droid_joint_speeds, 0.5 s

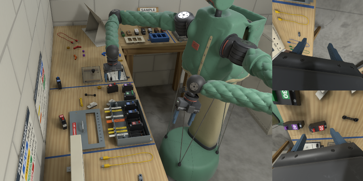R joints 73 64 -82 124 -101 88 -17, 618 -303 107, 0 0 -100, 97 -23 0, 81. L joints 99 73 -97 133 -104 84 -58, 613 346 233, 28 6 -96, -85 49 -22, 72. Torso joints 729. Base. Camera 1388 973 1137, -49 -64 -60, -82 58 5

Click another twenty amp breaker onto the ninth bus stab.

[-0.09, -0.02, -0.03, -0.03, -0.09, -0.09, 0.01, 0.32, 0.00, 0.00, 0.00, 0.00, 0.00, 0.00, 0.00, 0.34, 0.000, 0.000, 0.000, 0.000]
